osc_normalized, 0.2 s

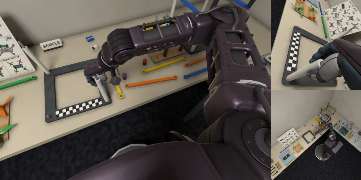R 402 -6 918, 2 1 -100, 50 87 1, 13, tips 13 25 104, 20 50 106, 5 51 105, -8 36 47, -17 33 45. Base. Head -23 60. Camera 111 -28 1327, 45 -19 -87, -39 -92 0

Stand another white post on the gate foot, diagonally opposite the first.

[0.007, -0.002, 0.011, 0.000, 0.000, 0.000, 0.59, -0.003, -0.050, 0.007, 0.003, 0.033, 0.001, 0.000, 0.036, 0.004, 0.000, 0.000, 0.000, 0.000, 0.000, 0.000, 0.000, 0.000, 0.000, 0.000, 0.000]
